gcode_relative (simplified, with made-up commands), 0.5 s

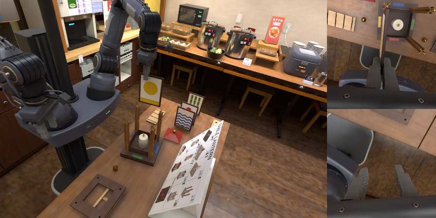R 241 -282 312, 0 0 -100, 45 -89 0, 42. L 383 102 400, 0 0 -100, 18 -98 0, 4. Base. Camera 733 -510 772, -30 74 -61, 89 45 11

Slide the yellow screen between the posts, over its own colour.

T2 G91 G1 X3.1 Y-4.3 Z-20.9 A0.0 B0.0 C0.0 S5.8
